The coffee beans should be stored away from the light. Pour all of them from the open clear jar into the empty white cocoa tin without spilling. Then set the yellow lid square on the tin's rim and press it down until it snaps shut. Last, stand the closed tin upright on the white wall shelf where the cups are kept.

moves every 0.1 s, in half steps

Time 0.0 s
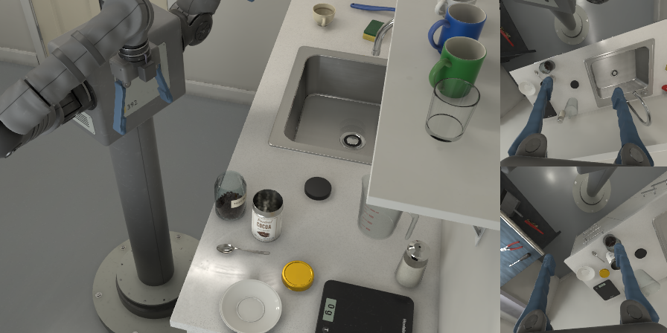C547 R447720497500600500566500576124e386690452 L516684574500600500566500576124e503661645

hold
R502506500503504504500
R504514499507512507500
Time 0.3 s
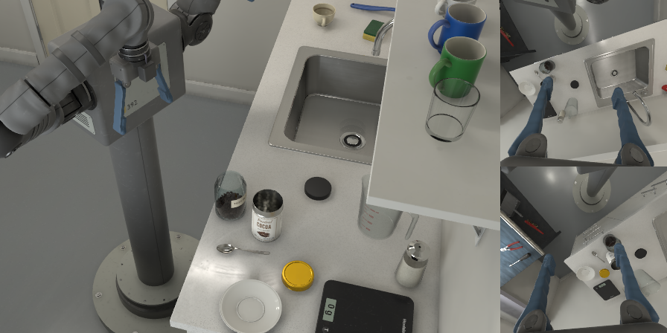C547 R447720497500600500566500575124e386690452 L516684574500600500566500576124e503661645

R509528496515524513500
R515542495522538520496
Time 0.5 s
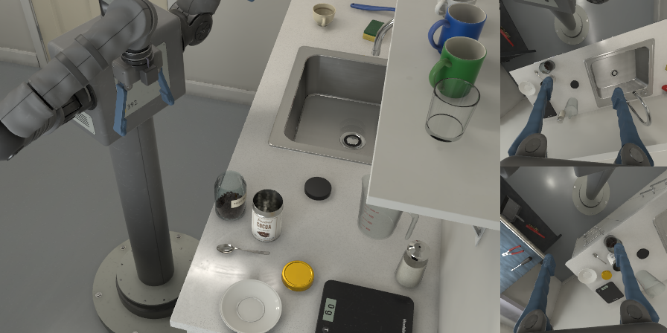C547 R447722497497600504570500572124e387692451 L516684574500600500566500576124e503661645

R521554492529548525500
R525564493536556527500
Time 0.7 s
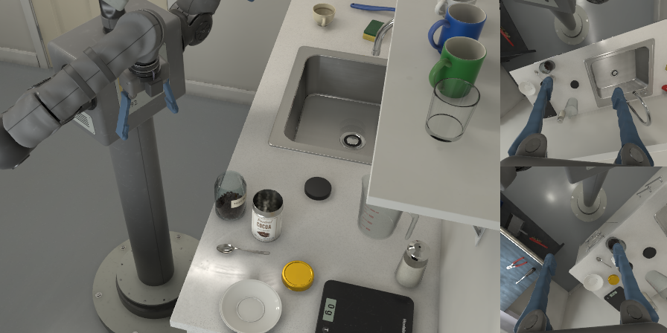C547 R449726497491599512579499562120e390696448 L516684574500600500566500576124e503661645

R527568493542560526500
R529570492545562521496
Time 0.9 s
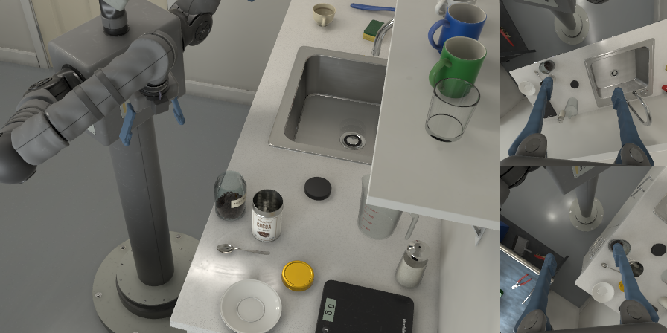C547 R451732496486596525588500548120e392704445 L516684574500600500566500576124e503661645

R531568492548562517500
R531568492549562512500
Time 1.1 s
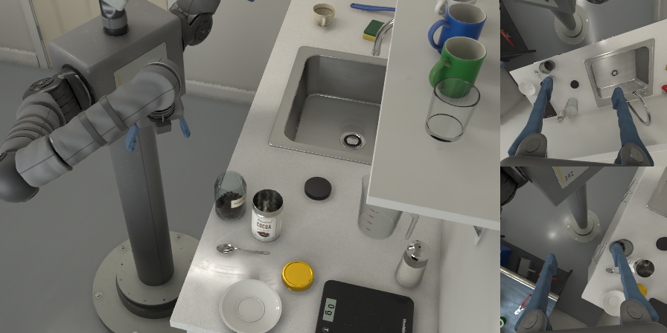C547 R454738496487591540595500531116e391713441 L516684574500600500566500576124e503661645

R533566491551562508500
R533566491550562506496
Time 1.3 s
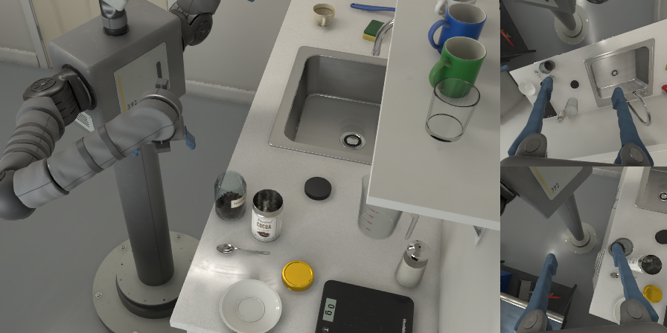C547 R456743495493583555599499513116e388724439 L516685574500600500566500576124e503661645

R535566491551562500500
R537566491550562496500
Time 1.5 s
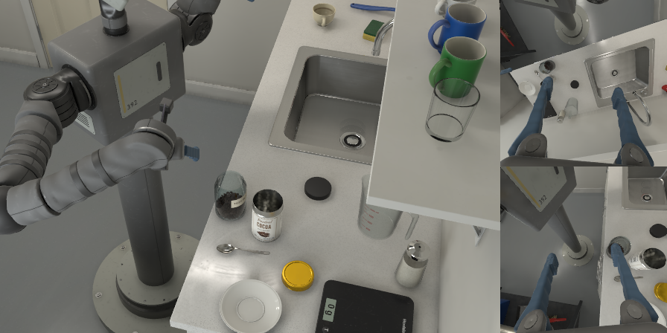C547 R459749494503574567600500495112e381733437 L516685574500600500566500576124e503661645

R536568489549562490500
R538570488548564486496
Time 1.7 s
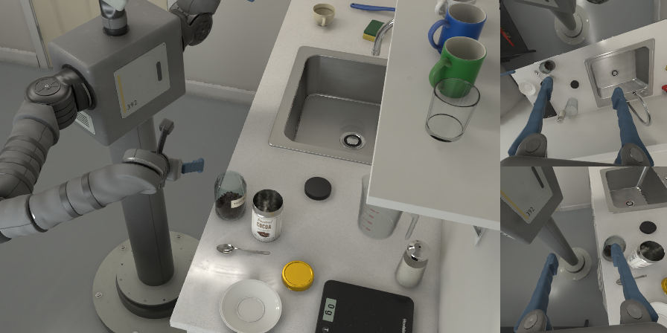C547 R462755493517564575597500478112e373741438 L516684574500600500566500576124e503661645

R540574488547564482500
R542578487544564477500
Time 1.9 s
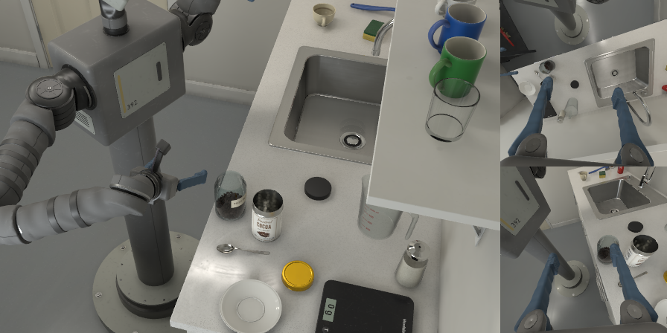C547 R466761493534552578592500460108e363747440 L516684574500600500566500576124e503661645

R545590491540564474500
R548604494535562472500
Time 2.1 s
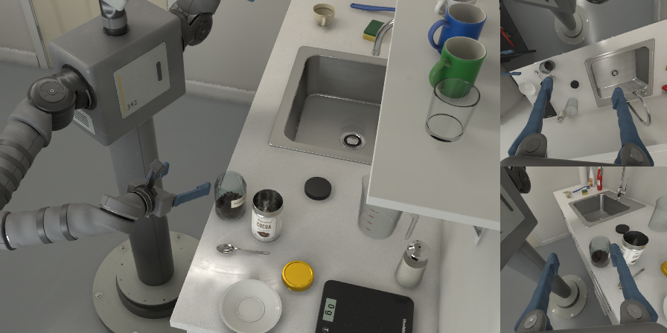C547 R469767492551539576583500444108e353751443 L516684574500600500566500576124e503661645

R547618503526554478500e443536530
R543622512515540485497
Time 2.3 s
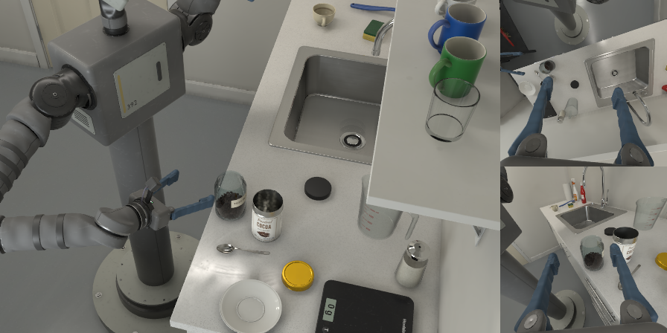C547 R473777492566528570573501431108e347755446 L516684574500600500566500576124e503661645

R534606516505526493497
R524580516502516498497
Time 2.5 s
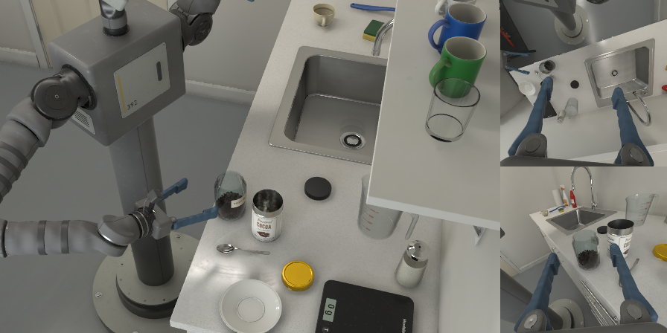C547 R477787493573524564566501425108e347758447 L516684574500600500565500576124e503661645

R515550511500508500497
R508528509
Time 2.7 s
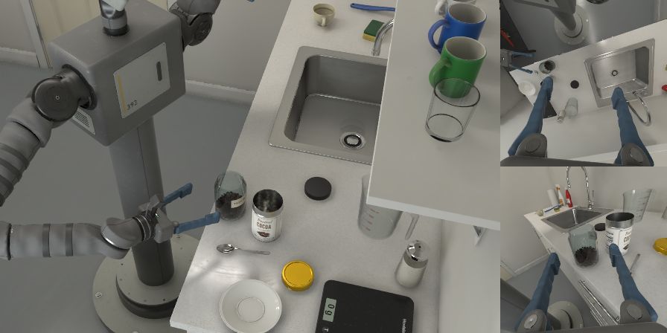C547 R478792494575524562564501423105e347761447 L516684574500600500566500576124e503661645

R505512503498502500500
hold
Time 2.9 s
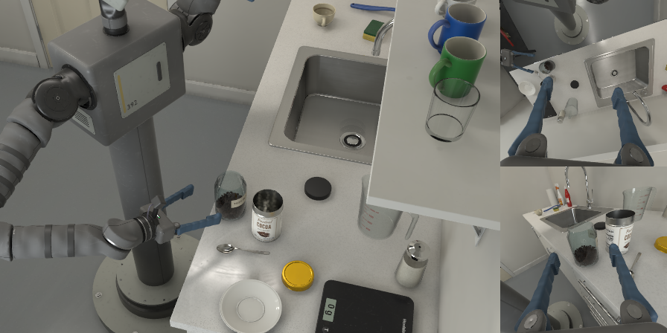C547 R479793494575524561563501422105e348762447 L516685574500600500566500576124e503661645

hold
hold
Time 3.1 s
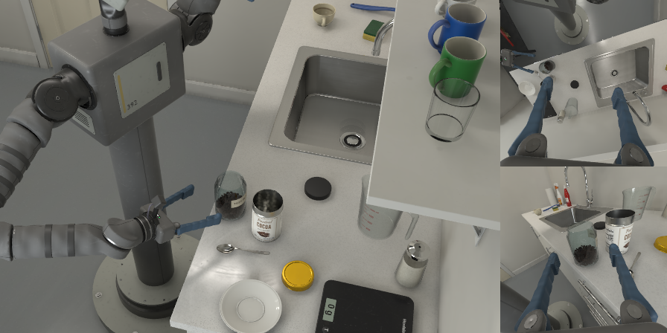C547 R479793494575524561563500422105e348762447 L516684574500600500566500576124e503661645

R512508510
R527514523
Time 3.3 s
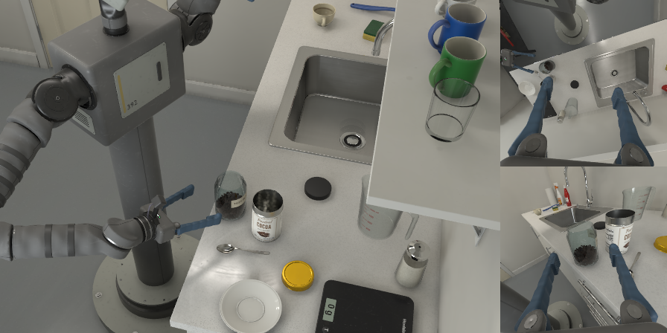C547 R479793495575524561563500422105e348762447 L516684574500600500566500576124e503661645

R549524539
R563532549
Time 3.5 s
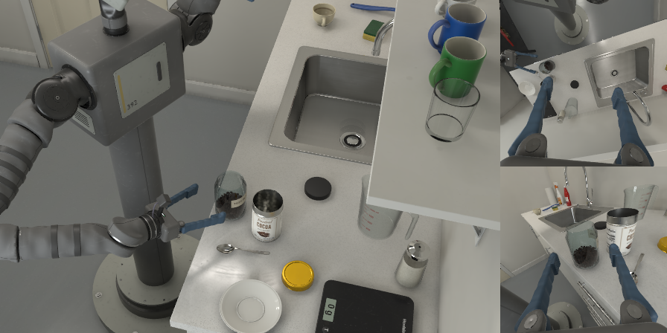C547 R482795497575524561563501422105e352764446 L516684574500600500566500576124e503661645

R572536555
R572538555
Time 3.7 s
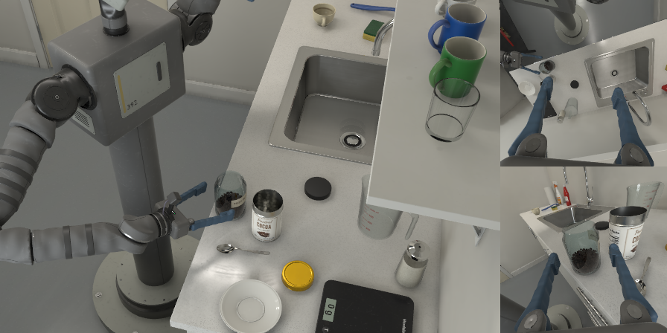C547 R488798502575524561563501422105e358768445 L516684574500600500566500576124e503661645

R563530549
R546524538
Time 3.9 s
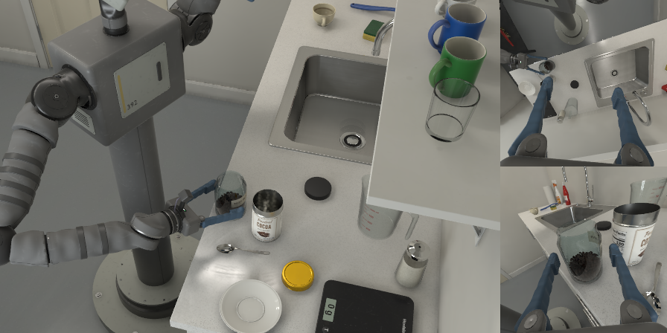C547 R494801507575524561563501423105e366771445 L516685574500600500566500576124e503661645

R529514521
hold
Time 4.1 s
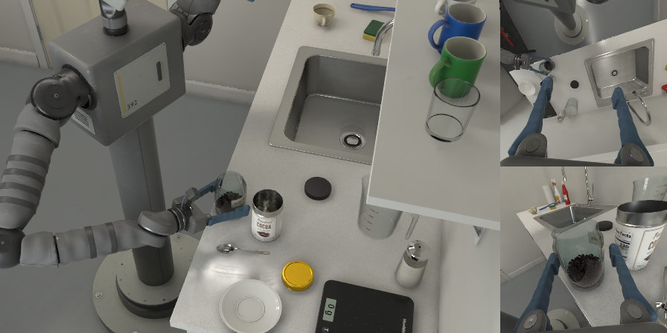C547 R497803509575524561563500422105e369773445 L516685574500600500566500576124e503661645

hold
R500500500500500500469
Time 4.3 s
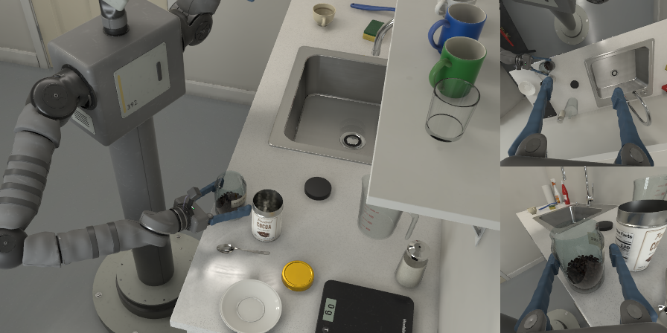C547 R498803509575524561563500422105e370773444 L516684574500600500566500576124e503661645

hold
hold
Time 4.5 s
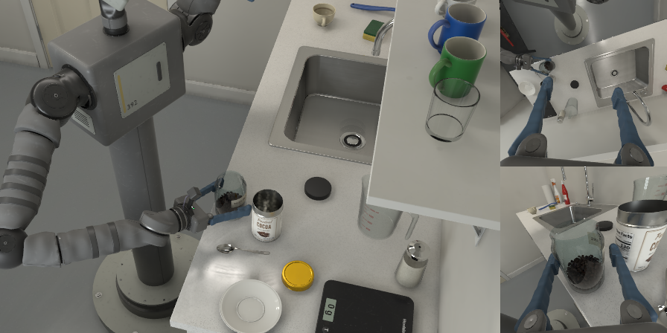C547 R498803509575524561563500422104e370773444 L516684574500600500566500576124e503661645

hold
hold
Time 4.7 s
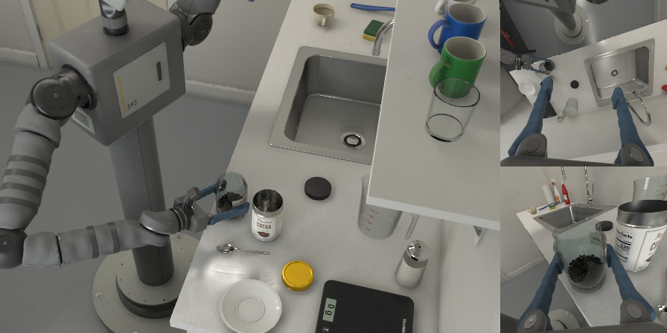C547 R498803509575524561563500422084e370773444 L516684574500600500566500576124e503661645

hold
hold
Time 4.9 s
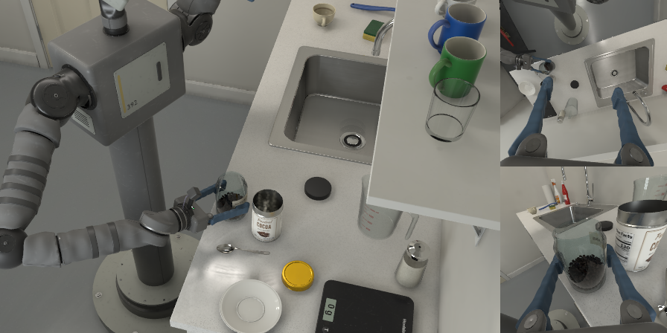C547 R498803509575524561563500422084e370773444 L516684574500600500566500576124e503661645

hold
hold
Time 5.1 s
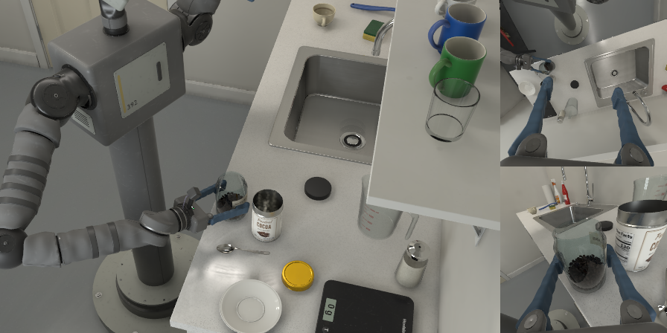C547 R498803509575524561563500422084e370773444 L516684574500600500565500576124e503661645

R500482500e502480491
R500460500
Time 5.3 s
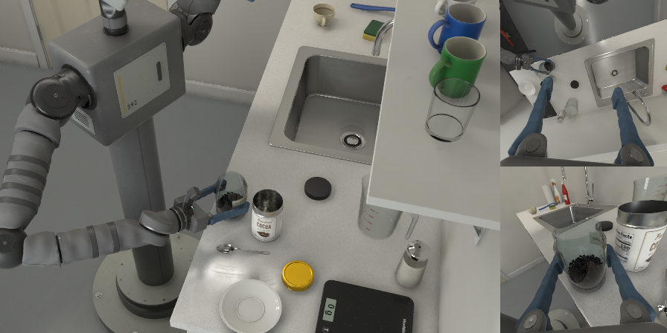C547 R498802509575524561563500422084e370772444 L516685574500600500566500576124e503661645

R500422500
R500394500
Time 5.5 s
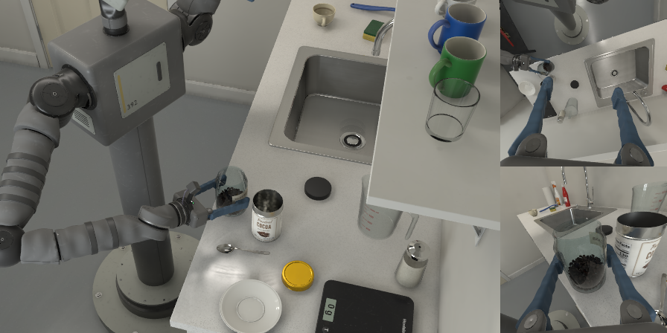C547 R498795509575524561563501422084e370768443 L516685574500600500566500576124e503661645

R503368495498500498500
R510358490493500493500
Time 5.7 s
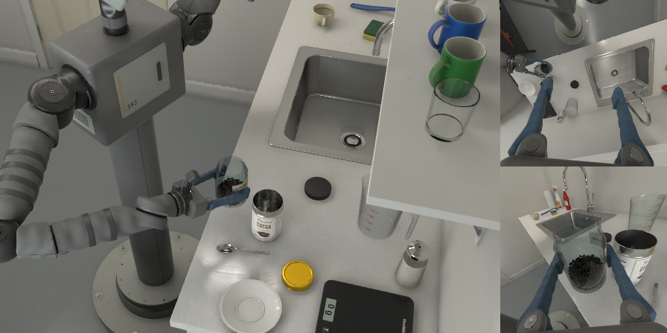C547 R498784509575524561563500422084e371761441 L516685574500600500566500576124e503661645

R531366469480504484500
R552384445466506472500
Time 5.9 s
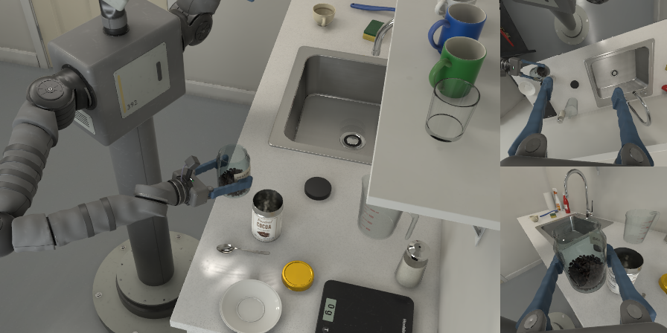C547 R500773506577525559562492422084e371754439 L516684574500600500566500576124e503661645

R576418419452510463500e531448490
R587448407442512457500
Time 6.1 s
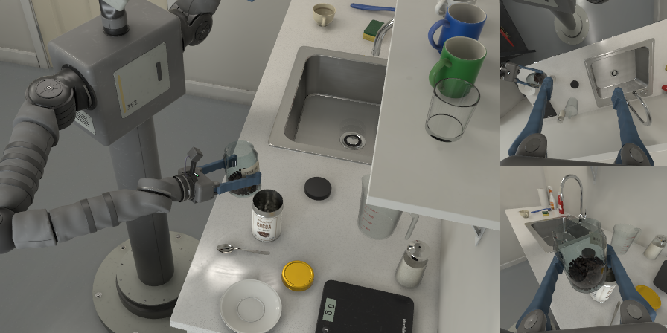C547 R507766499581524553558474423084e374749438 L516684574500600500566500576124e503661645

R594472399438514455500
R596482397436516456500
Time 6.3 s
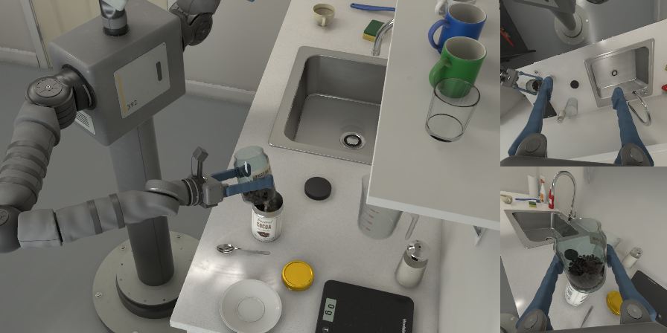C547 R515764491586522546551454427084e377747438 L516684574500600500566500576124e503661645

R595486395434516456500
R592490398432514457500
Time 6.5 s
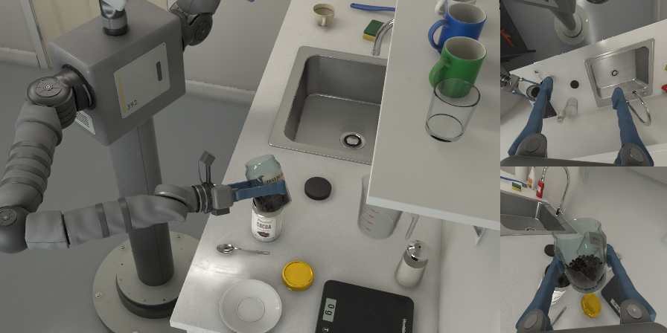C547 R523763483590519538541435436084e382747438 L516684574500600500566500576124e503661645

R578504413432512457500
R561520430432510459500
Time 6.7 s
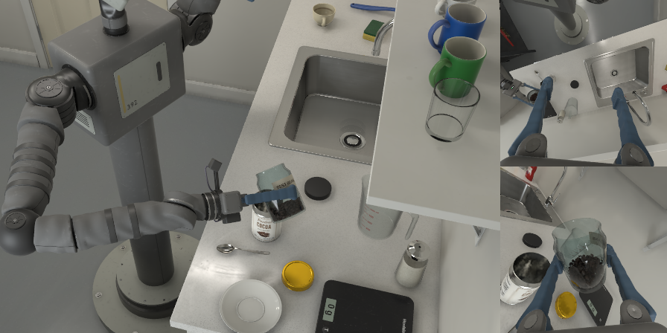C547 R529763476593514533530419449084e386749438 L516684574500600500566500576124e503661645

R538542458435508462500e525510503
R518554478440504465500e520488500
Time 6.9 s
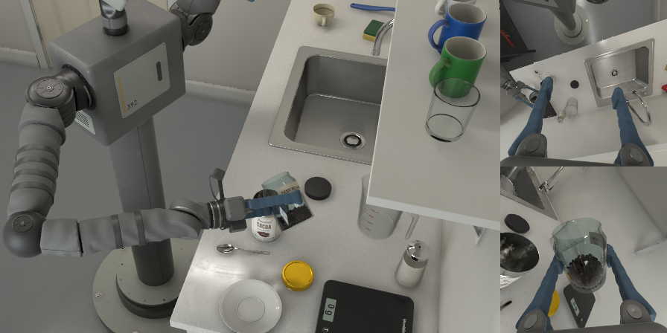C547 R533766473595509528519408465084e388752438 L516684574500600500566500576124e503661645

R505550493452502473500e514484499
R500538498466500482500
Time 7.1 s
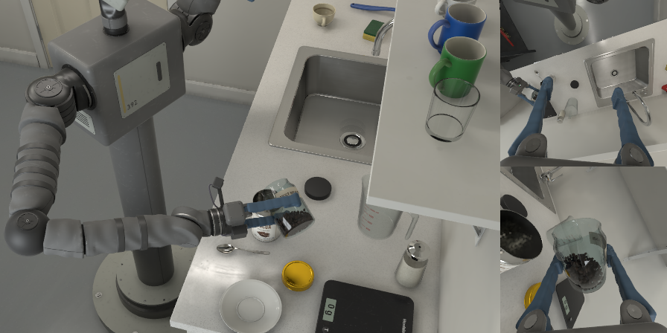C547 R533771472596505527511403478084e390750438 L516685574500600500566500576124e503661645

R498522498480500492500
R500512500491500496500
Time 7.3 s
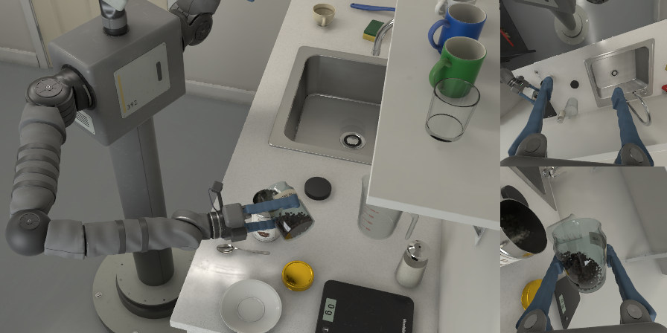C547 R533772472596505527509402484084e390750438 L516684574500600500566500576124e503661645

R500506500
hold
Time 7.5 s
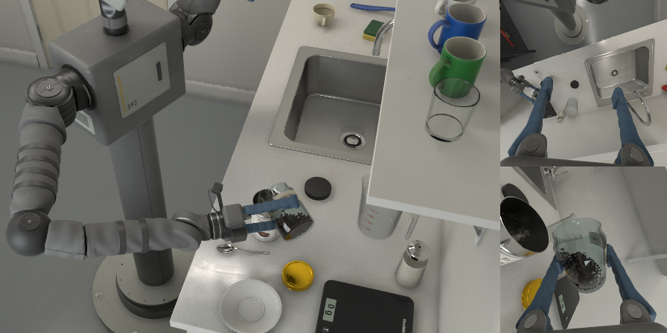C547 R533773472596504527509402484084e390751438 L516684574500600500566500576124e503661645

hold
hold
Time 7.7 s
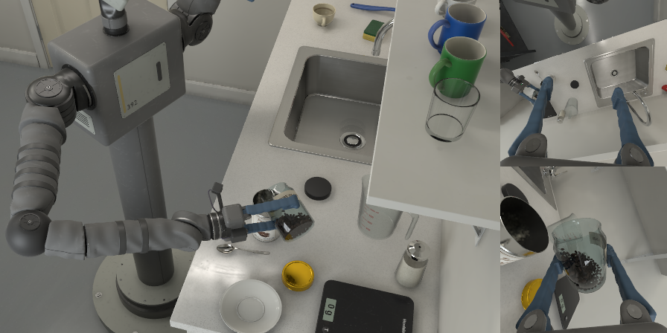C547 R533773472596504527509402484084e390751438 L516685574500600500566500576124e503661645

hold
R498498502491500496500
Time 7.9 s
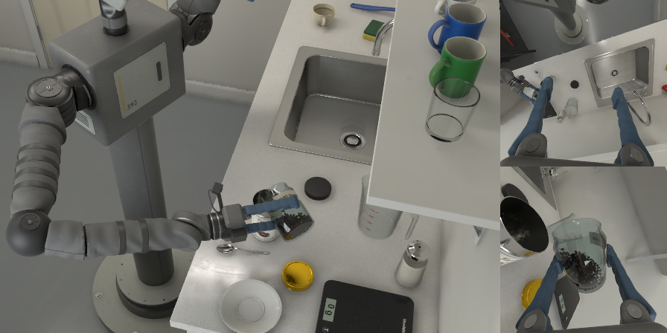C547 R533773472596504527509402484084e390751438 L516685574500600500566500576124e503661645

R495494505480500490500
R492490510468500482500
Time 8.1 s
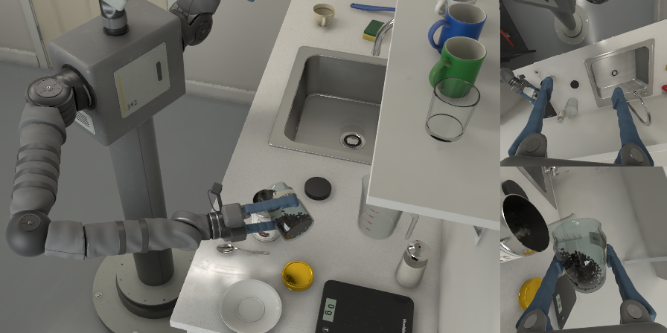C547 R532772472596503526505401491084e390751438 L516685574500600500566500576124e503661645

R490488512459500478500
R489488516456500474500
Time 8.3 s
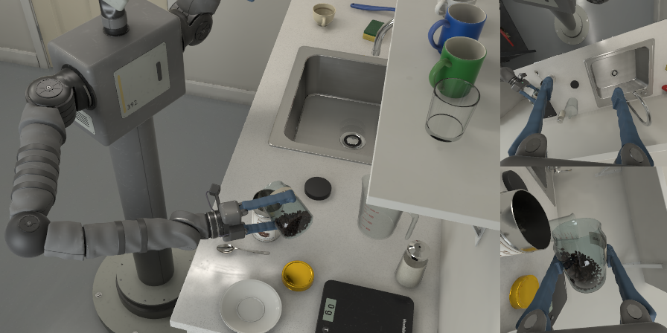C547 R532771473597499526499400503084e390752438 L516684574500600500566500576124e503661645

R489490516456500474500e498502500
R489492518458500476500
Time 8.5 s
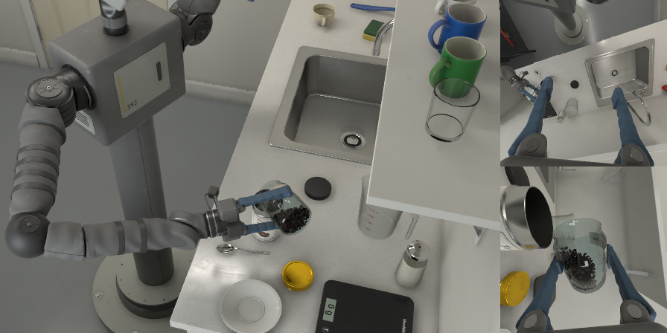C547 R531771475596496526491402516084e389753438 L516684574500600500566500576124e503661645

R491490516463500479500
R491490518466500482500
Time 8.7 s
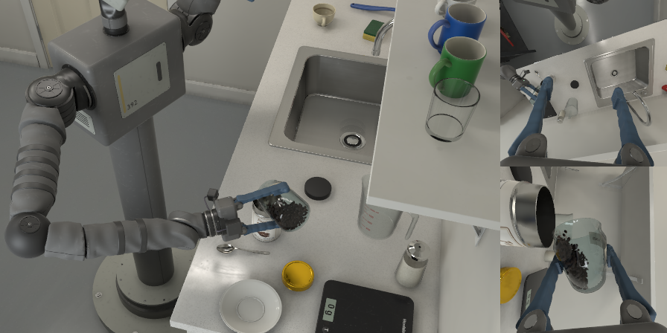C547 R530770476596493527485405526084e389753438 L516685574500600500566500576124e503661645

R491492516470500484500
R493492514475500487500
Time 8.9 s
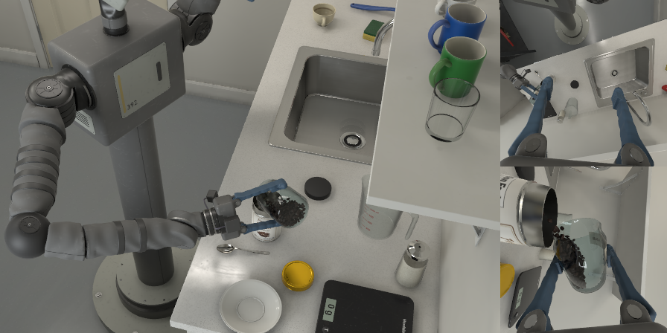C547 R529769478596491528481408534084e389753438 L516684574500600500566500576124e503661645

R494492511477500486500
R494492511479500488500
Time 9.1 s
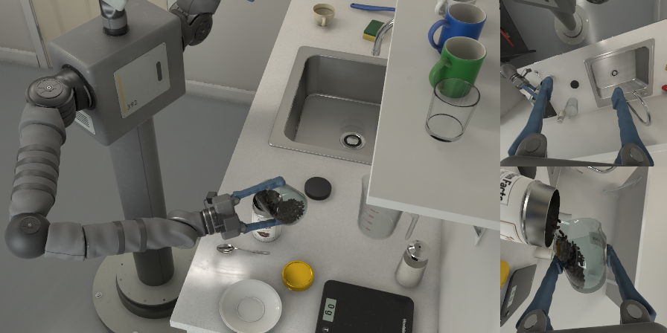C547 R529769479595489528478411540084e389753438 L516685574500600500566500576124e503661645

R494492511482500489500
R494492509482500489500
